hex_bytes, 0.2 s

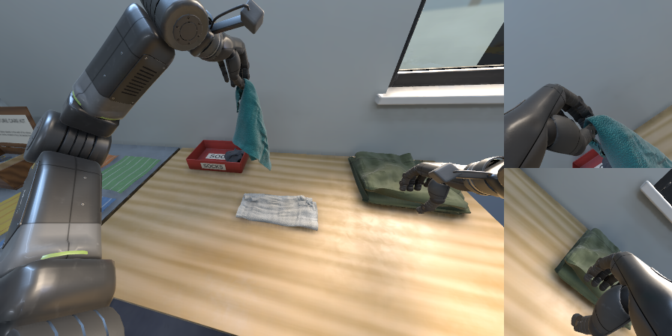R 383 352 291, 1 100 9, 13 -9 99, 52, tips 15 14 124, 21 80 125, 4 80 125, -12 80 122, -28 82 109. L -34 94 475, 12 91 40, -28 42 -86, 0, tips 17 -46 121, 21 -62 126, 4 -60 126, -12 -54 122, -27 -55 109. Base. Head 28 30. Camera 1282, -5 61 79, 100 8 0

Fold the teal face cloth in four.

81A8037F780080080074F8008008008008008008008008008008008008008008007DF805801800800800FFF80080080080080080080080080080080080080080080078A992884800800
